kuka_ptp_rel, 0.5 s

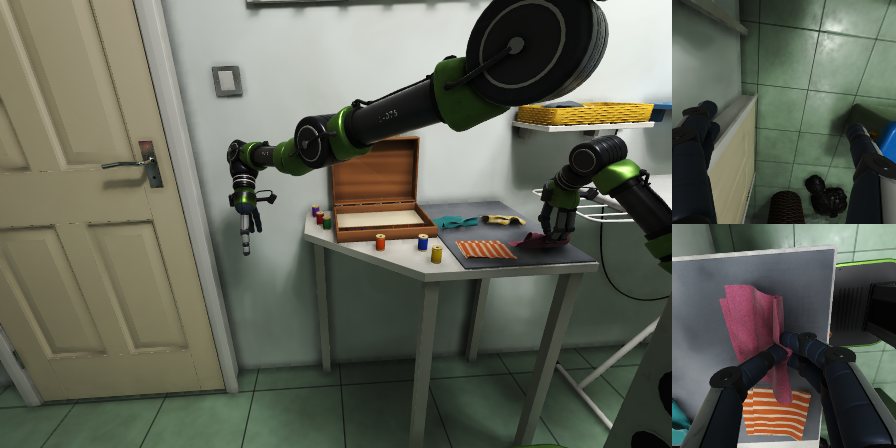R joints -23 -9 139 -14 -93 -163, 396 -115 829, 0 0 -100, -100 -1 0, 0, tips 0 -5 146, 12 5 147, -12 4 148. L joints 42 65 21 -28 -115 -47, 529 682 818, 0 0 -100, -100 0 0, 126, tips 0 75 145, 12 -74 147, -12 -74 147. Torso joints 494. Base. Camera -313 480 1200, 92 -5 -39, -7 -100 -4

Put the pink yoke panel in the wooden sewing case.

R: PTP_REL {A1 1.39, A2 8.80, A3 0.60, A4 0.20, A5 -7.12, A6 -3.29}
L: PTP_REL {A1 0.01, A2 -0.10, A3 0.23, A4 -0.03, A5 -0.10, A6 -0.07}
